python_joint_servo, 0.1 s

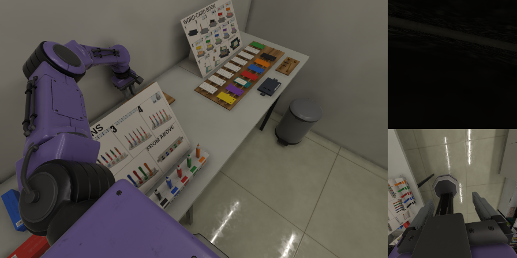R joints 170 40 42 112 -2 -107 80, 380 -187 416, 0 0 -100, 0 -100 0, 94. L joints 115 61 13 54 -27 -65 76, 460 674 48, 1 6 -100, 100 -5 0, 26. Torso joints 766. Base. Head 36 54. Camera 109 43 673, 48 35 -81, 59 -81 0
right.servo_j([2.964, 0.691, 0.726, 1.962, -0.031, -1.871, 1.393])
right.gripper.move(0.094)
left.servo_j([2.006, 1.072, 0.225, 0.950, -0.473, -1.141, 1.331])
left.gripper.move(0.026)
torso.move(0.766)
base.move(0.000, 0.000, 0.000)
head.move(0.629, 0.943)

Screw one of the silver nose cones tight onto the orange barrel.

left.servo_j([1.977, 1.068, 0.236, 0.938, -0.463, -1.127, 1.318])
head.move(0.626, 0.941)
